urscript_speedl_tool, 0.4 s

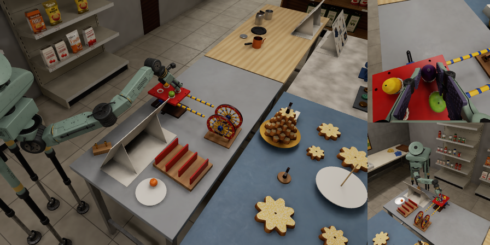R -44 958 1294, 49 80 36, 60 -1 -80, 33. Base. Camera 1140, 0 70 71, 100 0 0

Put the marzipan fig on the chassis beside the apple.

speedl(in_tool([-0.028, 0.002, 0.035, 0.01, -0.02, 0.01]), a=5)
rq_move(188)
set_base([0.000, 0.000, 0.000])
